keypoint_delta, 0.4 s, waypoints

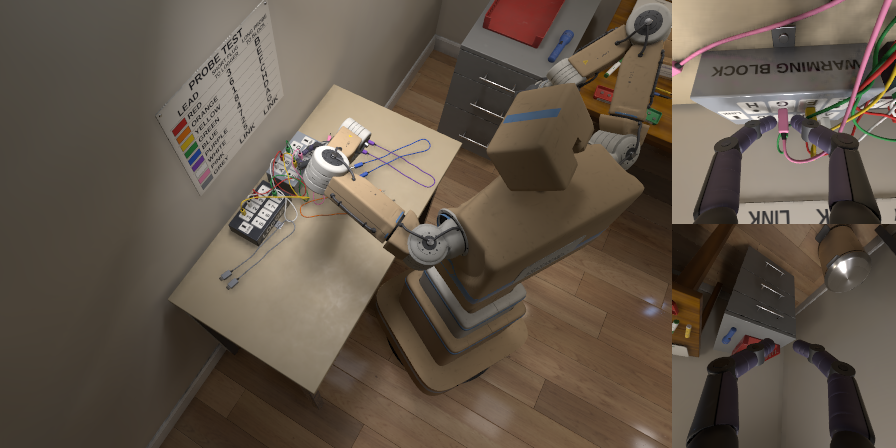R 594 1232 1046, -1 80 60, -100 0 -2, 21, tips 0 -19 146, 0 18 146. L -131 1305 866, -62 69 37, -52 -1 -86, 16, tips 0 16 145, 0 -16 146. Base. Camera 1389, -2 90 43, 100 2 0

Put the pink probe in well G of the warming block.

R500499499495501500504501501t500499500i500500500 L549445475501506492505503504t500504501i500498500 B500500500
